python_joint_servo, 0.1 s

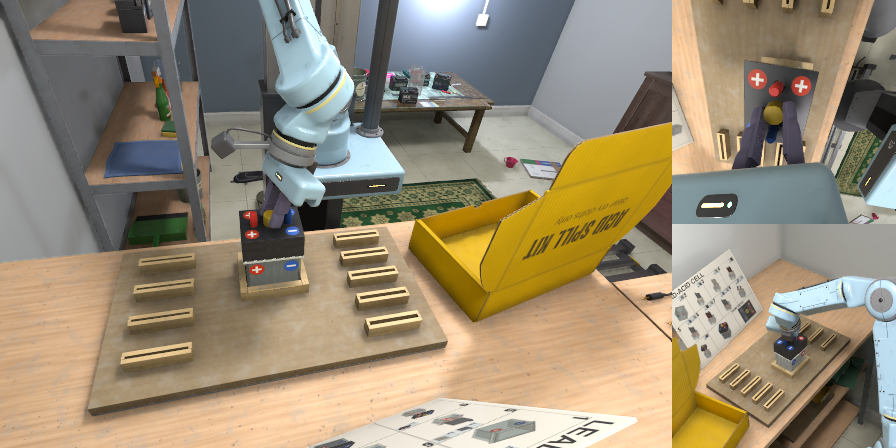R joints 52 32 51 104 -73 67 -103, 541 -200 156, 12 -34 -93, -95 -32 0, 20. Torso joints 485. Camera 1003 -245 513, -74 24 -63, 25 97 8
arm.servo_j([0.913, 0.558, 0.889, 1.816, -1.269, 1.176, -1.804])
arm.gripper.move(0.020)
torso.move(0.485)

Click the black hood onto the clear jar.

arm.servo_j([0.911, 0.576, 0.888, 1.818, -1.285, 1.172, -1.789])
arm.gripper.move(0.000)
torso.move(0.484)
